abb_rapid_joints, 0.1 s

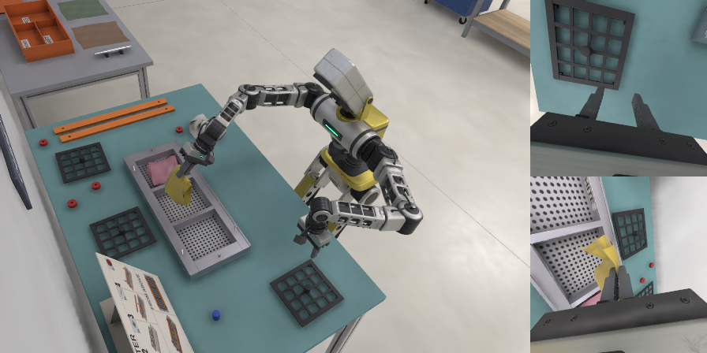R joints 99 14 -88 53 68 -67 -47, 709 -106 180, 66 0 -75, 75 0 66, 4. L joints 104 61 -93 92 -83 99 -148, 458 344 122, 0 0 -100, 1 -100 0, 50. Torso joints 350. Base. Camera 1080 845 1267, -43 -54 -73, -84 54 9
T_ROB_R: MoveAbsJ [99.3,13.6,-88.3,52.8,67.8,-66.9,-46.9], vmax, fine, tool0;
T_ROB_R: g_MoveTo 3.8;
T_ROB_L: MoveAbsJ [104.3,61.5,-93.0,92.4,-82.9,99.1,-148.2], vmax, fine, tool0;
T_ROB_L: g_MoveTo 50.0;
Set_torso [350.1];
Set_base [0.0,0.0,0.0];

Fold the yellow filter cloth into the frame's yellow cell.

T_ROB_R: MoveAbsJ [96.9,12.3,-88.7,48.5,64.9,-61.0,-47.9], vmax, fine, tool0;
T_ROB_R: g_MoveTo 1.5;
